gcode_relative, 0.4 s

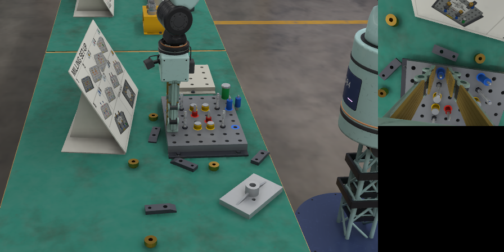R 766 160 47, 0 0 -100, 0 -100 0, 31. Camera 902 1644 904, -11 -86 -50, -99 11 3

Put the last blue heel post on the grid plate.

G91 G1 X0.0 Y0.0 Z13.6
